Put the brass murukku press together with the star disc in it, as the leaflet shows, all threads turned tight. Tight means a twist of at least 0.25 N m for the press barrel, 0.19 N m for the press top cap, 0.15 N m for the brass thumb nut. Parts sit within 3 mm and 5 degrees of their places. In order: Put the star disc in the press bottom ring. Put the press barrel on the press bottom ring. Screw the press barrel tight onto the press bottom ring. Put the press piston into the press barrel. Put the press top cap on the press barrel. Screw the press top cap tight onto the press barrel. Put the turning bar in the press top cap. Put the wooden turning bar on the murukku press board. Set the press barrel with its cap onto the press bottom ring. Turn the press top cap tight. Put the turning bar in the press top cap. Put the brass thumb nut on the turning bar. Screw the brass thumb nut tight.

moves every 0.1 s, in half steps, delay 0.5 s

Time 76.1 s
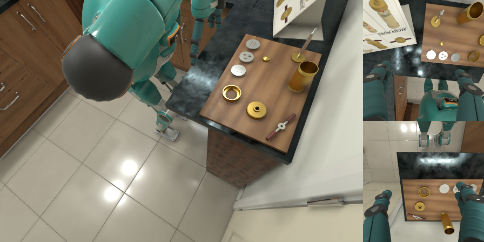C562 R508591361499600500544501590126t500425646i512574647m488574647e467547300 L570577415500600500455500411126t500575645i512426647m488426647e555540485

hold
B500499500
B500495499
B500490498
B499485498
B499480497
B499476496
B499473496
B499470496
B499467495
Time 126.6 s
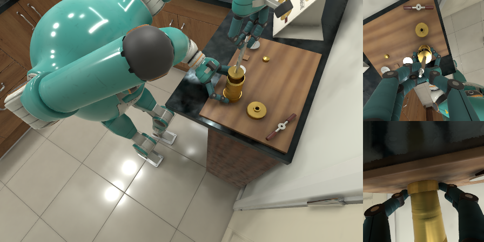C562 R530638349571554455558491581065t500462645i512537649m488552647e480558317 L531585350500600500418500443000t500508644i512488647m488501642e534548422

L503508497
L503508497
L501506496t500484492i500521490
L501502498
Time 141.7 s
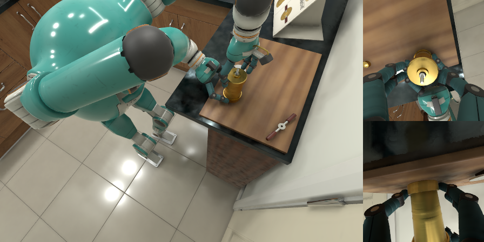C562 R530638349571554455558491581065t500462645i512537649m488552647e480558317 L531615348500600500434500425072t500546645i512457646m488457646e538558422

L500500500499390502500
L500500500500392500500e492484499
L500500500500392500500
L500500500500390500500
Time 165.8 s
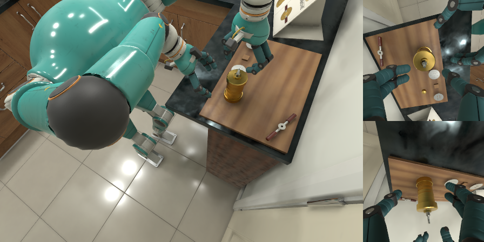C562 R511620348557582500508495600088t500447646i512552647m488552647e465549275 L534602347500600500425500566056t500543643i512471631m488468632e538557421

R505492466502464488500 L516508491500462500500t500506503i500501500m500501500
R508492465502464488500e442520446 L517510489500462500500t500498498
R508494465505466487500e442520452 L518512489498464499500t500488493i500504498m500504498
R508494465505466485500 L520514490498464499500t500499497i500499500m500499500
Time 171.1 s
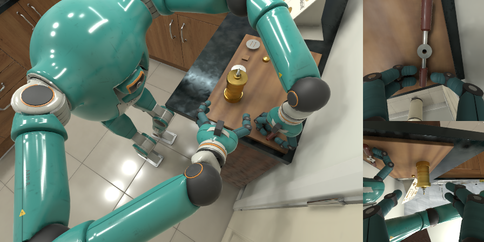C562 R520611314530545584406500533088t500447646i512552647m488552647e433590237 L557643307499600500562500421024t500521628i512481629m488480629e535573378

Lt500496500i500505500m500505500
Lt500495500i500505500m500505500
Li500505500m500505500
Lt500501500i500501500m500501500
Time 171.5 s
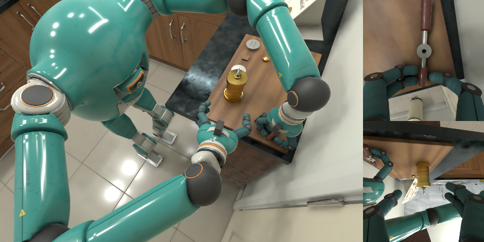C562 R520611314530545584406500533088t500447646i512552647m488552647e433590237 L557643307500600500562500421018t500518629i512483630m488483630e535573378

Lt500497497i500504498m500503498
Lt500492494i500507495m500507495
Lt500488492i500509494m500509494
Li500509495m500509495
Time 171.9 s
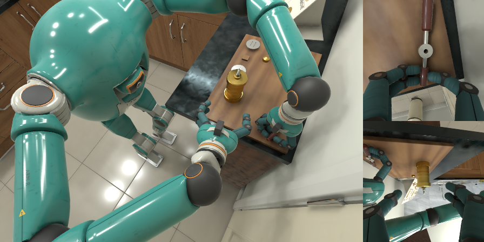C562 R519611314530545584406500533088t500447646i512552647m488552647e433590237 L557643307500600500562500421010t500515630i512487631m488487631e535573378

Lt500489494i500510496m500509496
hold
hold
hold
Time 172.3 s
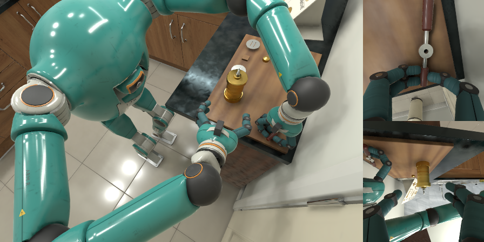C562 R520611314530545584406500533088t500447646i512552647m488552647e433590237 L557643307500600500562500421008t500514628i512488629m488489629e535573378

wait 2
L500498500500498500500
L500488500500492500500
L499474502500486500500
L499456510498478499500
L495446521498470499500
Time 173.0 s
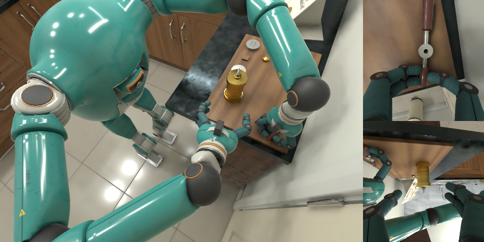C562 R520611314530545584406500533088t500447646i512552647m488552647e433590237 L557643307500600500562500421008t500514628i512489630m488489630e535573378

L492442535500464500500
L491444545502462501500
L489448551500462500500
L485454554500464500500e501454558
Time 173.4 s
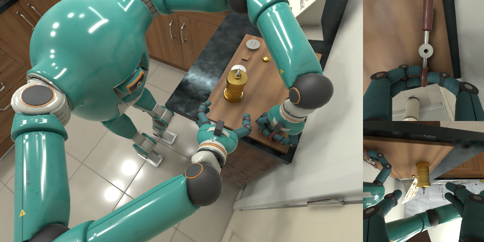C562 R520611314530545584406500533088t500447646i512552647m488552647e433590237 L557638308500600500569500428008t500514628i512489630m488489630e535570379

L481454555502464501500
L474454550501462503500
L468454544499462502500
L462454537500462500500
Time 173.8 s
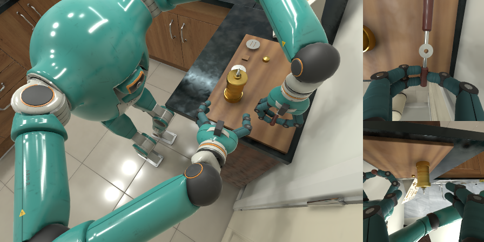C562 R520611314530545584406500533088t500447646i512552647m488552647e433590237 L555626317501600499586499450008t500514628i512489630m488489630e536561390

L452454530502462501500t500490495i500510494
L446454521502462501500
L444458516501462503500
L446464515499464502500
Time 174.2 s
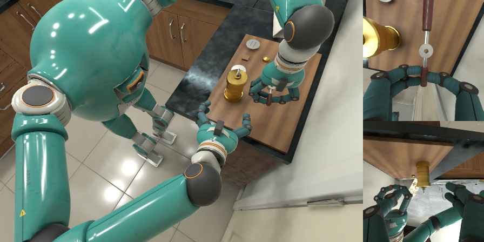C562 R520611314530545584406500533088t500447646i512552647m488552647e433591237 L550616328500600499597500476008t500514628i512489630m488489630e535552402

L451476513500466500500
L461488510500468500500
L475502506501474503500e501500504
L489510502501484503500e508510501
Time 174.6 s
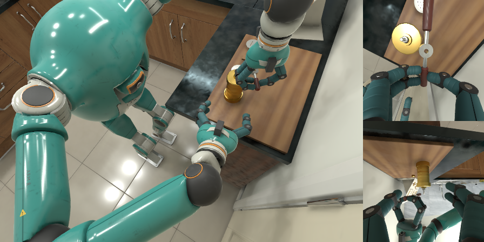C562 R520611314530545584406500533088t500447646i512552647m488552647e433591237 L540607333501600500600499501008t500514629i512489630m488489630e533546407

R502502501 L498510499e506510500
L500504500500498500500
hold
hold
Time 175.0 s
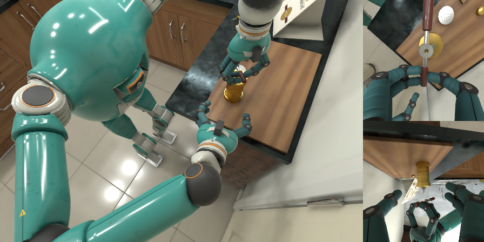C562 R519611314530545584406500533088t500447646i512552647m488552647e433591237 L530603335500600500596500527008t500514629i512489630m488489630e530542411

L506502500503500497500
L512506502505500491500
L516510503509500486500
L520512505512500483500
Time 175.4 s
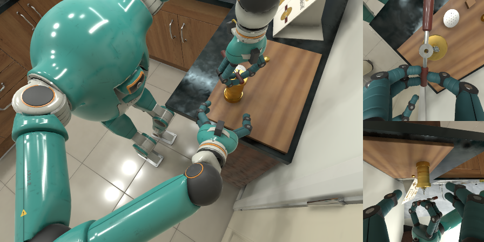C562 R520611315530545584406500533088t500447646i512552647m488552647e433591237 L529604335500600500595500531008t500514629i512489630m488489630e531543411

L520514503513500481500
L518512504510500482500
L512512502506500489500
L506512502504500495500
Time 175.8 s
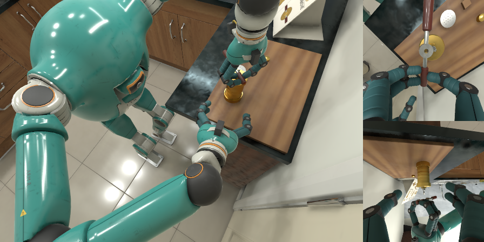C562 R520611315530545584406500533088t500447646i512552647m488552647e433591237 L532606336506600504595493530008t500514629i512489630m488489630e530542409

L502512501
L500510500
L500508500
hold
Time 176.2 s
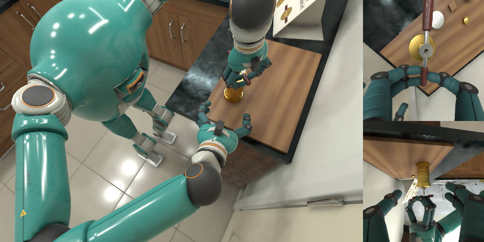C562 R520611314530545584406500533088t500447646i512552647m488552647e433591237 L536608337517598511594480529008t500514629i512489630m488489630e530541405

hold
hold
L500506500
L500512500
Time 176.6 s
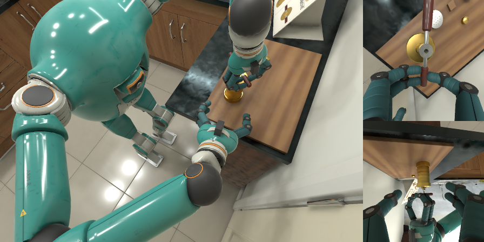C562 R520611315530545584406500533088t500447646i512552647m488552647e433591237 L536610337518598512593479529008t500514629i512489630m488489630e530542404

L500514500
L500514500
hold
hold
hold
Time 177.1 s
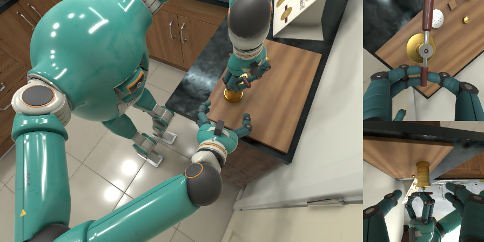C562 R520611315530545584406500533088t500447646i512552647m488552647e433591237 L536612337518598512593479529008t500514629i512489630m488489630e530543404

Lt500493498i500508496m500507498
Lt500503508i500494509m500493510
Lt500531519i500467519m500466519
Lt500554516i500450518m500451517
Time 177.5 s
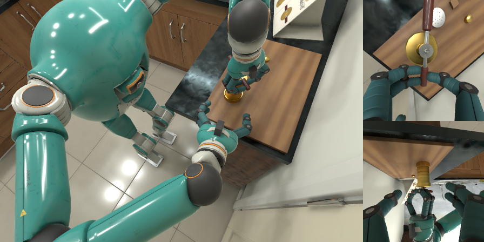C562 R520611315530545584406500533088t500447646i512552647m488552647e433591237 L536614337518598512593479529008t500514629i512489630m488489630e531543404

Lt500552508i500451510m500451507
Lt500533498i500455505m500469499
Lt500514497i500454500m500485497
Li500453497m500490498
Lt500501500i500450495
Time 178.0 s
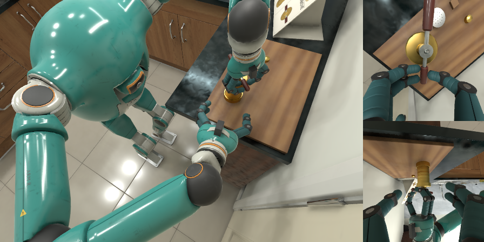C562 R520611315530545584406500533088t500447646i512552647m488552647e433591237 L536614337518598512593479529022t500521638i512482639m488480641e531543404

L501534511t500501499i500452490
Li500470486
Li500487491
Lt500501500i500495496
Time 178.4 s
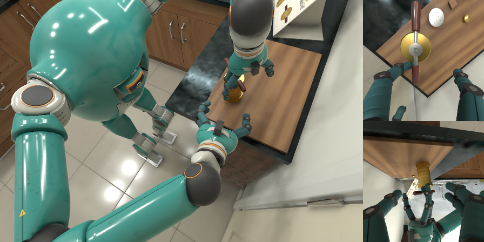C562 R519611314530545584406500533088t500447646i512552647m488552647e433591237 L536610336517598511594480530108t500573646i512466650m488431648e530542404

Li500507505
R500500500 Li500516510
Li500518511
Li500515508
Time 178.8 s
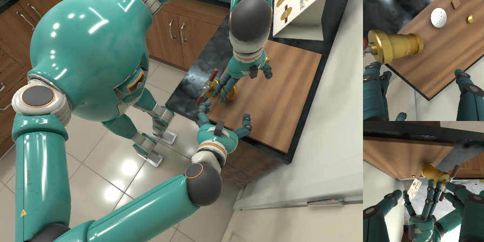C562 R520611315530545584406500533088t500447646i512552647m488552647e433591237 L536614337516598512594481530126t500574645i512405636m488426647e531544404

Li500510504
hold
hold
L500484500500498500500t500498500i500503500m500503500
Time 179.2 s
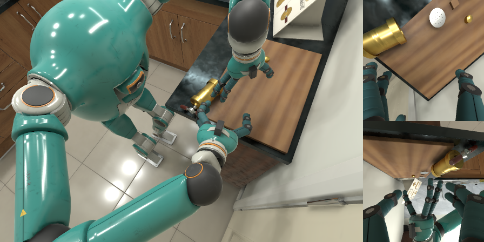C562 R520611315530545584406500533088t500447646i512552647m488552647e433591237 L536614337518598512593479529126t500575645i512413641m488426647e531543404

L500464500497494501500t500489500i500511500m500511500
L501438503497488503500t500489500i500512500m500512500
L502422511496484505500t500490500i500511500m500510500
L508418532496478505500t500493499i500511499m500510499e495486539
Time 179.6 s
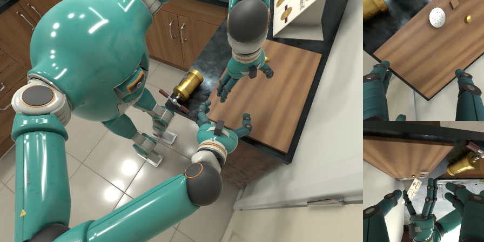C562 R520611315530545584406500533088t500447646i512552647m488552647e433591237 L536614337518598512593479529126t500575646i512426646m488426647e531543404

L513434555495472507500t500493500i500512500m500510500e501496558
L516472577494474506500t500494500i500512500m500510500
L500502500500500500500t500494500i500513500m500511500
Lt500493500i500512500m500511500
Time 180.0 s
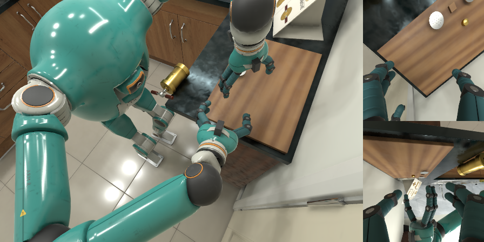C562 R520611315530545584406500533088t500447646i512552647m488552647e433591237 L536604337516598512592481535110t500565646i512437647m488437647e529540406

L500498500t500492500i500511500m500511500
Lt500491500i500505500m500504500
Lt500491500i500504500m500505500
Lt500491500m500505500
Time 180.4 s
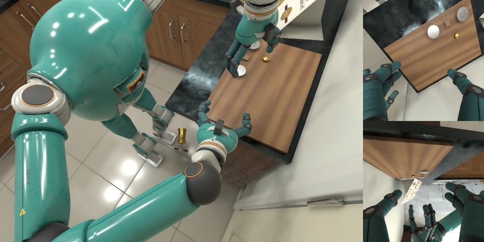C562 R520611315530545584406500533088t500447646i512552647m488552647e433591237 L537595343512599511588485545090t500557646i512450647m488448647e529539412

Lt500501500i500501500m500501500
Lt500495499i500506499m500507499
Lt500496500i500501500m500502500
Lt500491499i500505500m500506499
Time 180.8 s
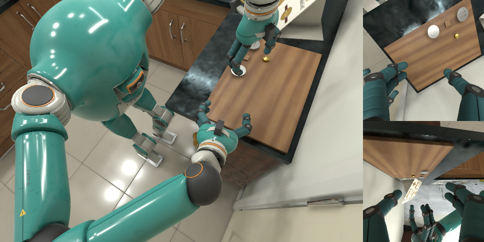C562 R520611315530545584406500533088t500447646i512552647m488552647e433591237 L537594343512599511587485546070t500548646i512461647m488458647e529539412

Lt500497500i500498500m500499500
Li500498500
R498498499t500495500i500505500m500506500
R493498495496506501500t500487500i500514500m500514500
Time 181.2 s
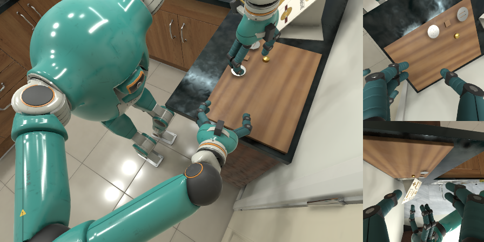C562 R520611315530545584406500533088t500447646i512552647m488552647e433591237 L537594343512599511588485546061t500542645i512465646m488463647e529539412

R488496492492512504500t500482501i500516501m500517501
R479492488487518506500i500512500
R474490484482524509500i500510499m500510499
R471488481480528510500t500495499m500505499
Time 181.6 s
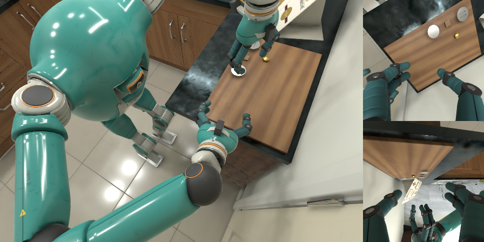C562 R520611315530545584406500533089t500447646i512552647m488552647e433590237 L537594343512599511588485546056t500537645i512464646m488464646e529539412

R469488481481530512500
R467488480483530513500
R469490481482528515500e467450503
R469490481481528517500e475454506
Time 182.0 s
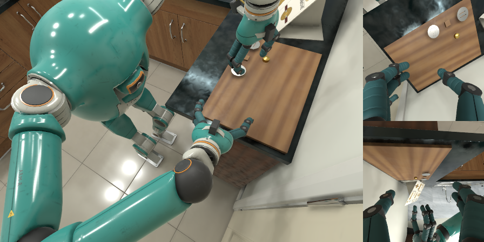C562 R517610313535551579409500541122t500430647i512568648m488569647e428586235 L537594343512599511588485546057t500537645i512464646m488464646e529539412

R471488481483530518500e480458508
R469490481485530518500
R469488481485530518500
R471490481487528519500
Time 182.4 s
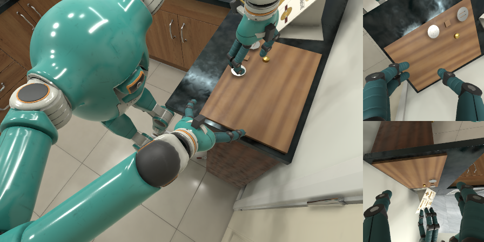C562 R510608307547566559421500562126t500425646i512574646m488573647e417571235 L537594343512599511588485546057t500537645i512464646m488464646e529539412

R471488481488528521500
R471490481488530521500
R471490481488530521500
R471490479490530522500
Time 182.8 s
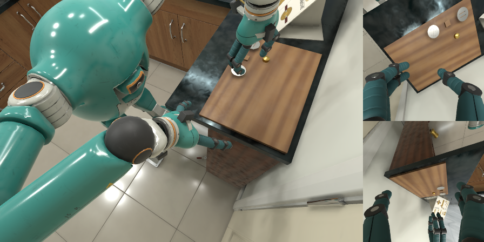C562 R503606302548578539437500578126t500425645i512574646m488573647e413564236 L537594343512599511588485546057t500537645i512464646m488464646e529539412

R471490479492530523500
R471492481494528523500
R471490479494528523500
R471490479496530524500e507480509
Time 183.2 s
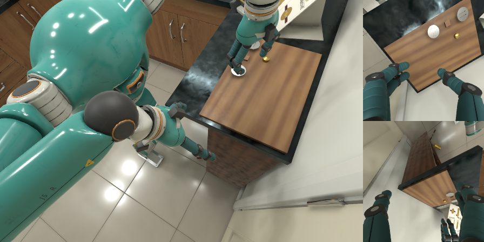C562 R497604298543588521456500590126t500425645i512574646m488573647e414559238 L537594343512599511588485546057t500537645i512464646m488464646e529539412

R473492480498530525500e507480509
R474490478498528525500
R474490478498528523500
R473492480501528522500
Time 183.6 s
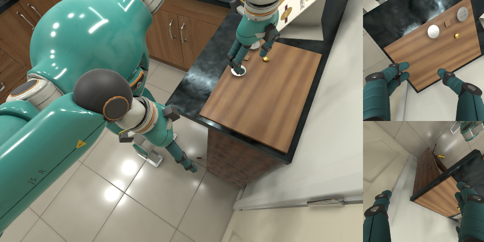C562 R491602293532594509474500596126t500425645i512574646m488573647e415556239 L537594343512599511588485546057t500537645i512464646m488464646e529539412

R476492483502524520500
R484494486501518515500
R491498490501512509500
R495500496501506504500
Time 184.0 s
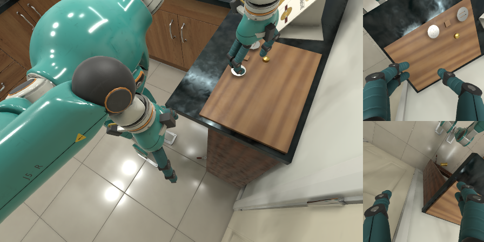C562 R484600288514599500498500600126t500425645i512574646m488573647e417552241 L537594343512599511588485546057t500537645i512464646m488464646e529539412

hold
hold
R500500500
B497501500
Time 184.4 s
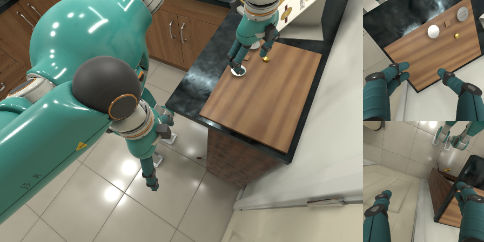C562 R479598284501600500515500599126t500425645i512574646m488573647e417552241 L537594343512599511588485546057t500537645i512464646m488464646e529539412

B490502500
B480504500
B470506500
B460509500
B452510500
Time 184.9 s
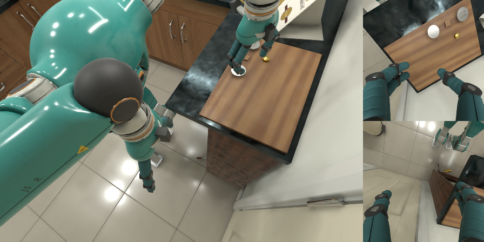C562 R478598284500600500516500599126t500425645i512574646m488573647e417552242 L537594343512599511588485546057t500537645i512464646m488464646e528539412

B446512500
B441513500
B437514499
B434514499
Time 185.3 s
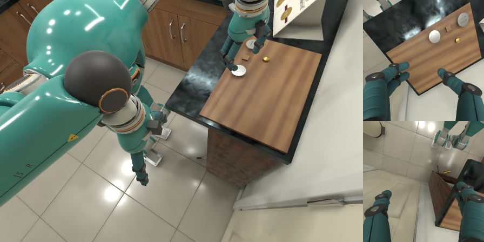C562 R471598290500600500516500599126t500425645i512574646m488573647e408552250 L530594350511599511588485546057t500537645i512464646m488464646e519539421

B433514500
B433514500
B436514500
B440513500
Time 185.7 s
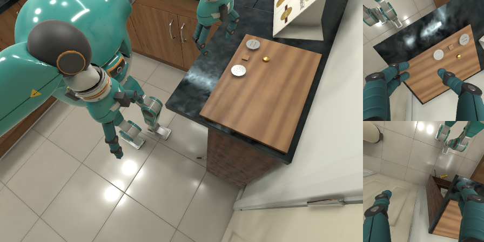C562 R453598307500600500516500599126t500425645i512574646m488573647e389552267 L512594366512599511588485546057t500537645i512464646m488464646e501539438

B447512500
B453510500
B460508500
B469506500
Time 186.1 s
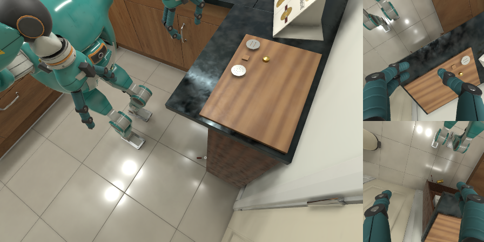C562 R431598327500600500516500599126t500425645i512574646m488573647e367552287 L490594386512599511588485546057t500537645i512464646m488464646e479539458

B478505500
B489503500
hold
L503502497
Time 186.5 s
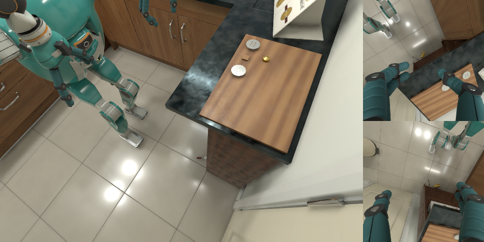C562 R413598343500600500516500599126t500425645i512574646m488573647e351552302 L473594402512599511588485546057t500537645i512464646m488464646e463539472

hold
hold
hold
hold
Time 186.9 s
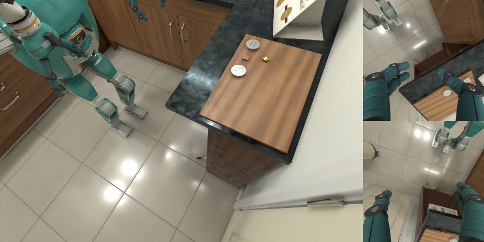C562 R407598349500600500516500599126t500425645i512574646m488573647e347552306 L466594408512599510588485546057t500537645i512464646m488464646e458539477

hold
hold
R500504500e503510497 L500504500
R500512500e509526493 L500512500e509522499
